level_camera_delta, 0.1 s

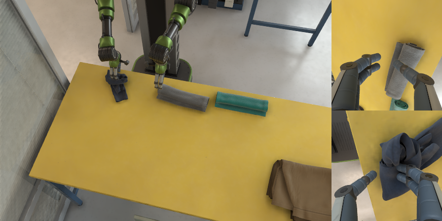R -328 1498 1052, -3 99 -13, -23 -13 -97, 40, tips 0 -30 145, 12 28 147, -12 28 146. L -74 1385 900, -9 93 -36, 22 37 90, 26, tips 0 22 146, 12 -20 147, -12 -21 147. Base. Camera 2328, -3 88 47, 100 3 0

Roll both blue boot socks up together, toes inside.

R500504500501501499499t500500500i500500500m500500500 L500500500500500500499t500500500i500500500m500500500 B500500500
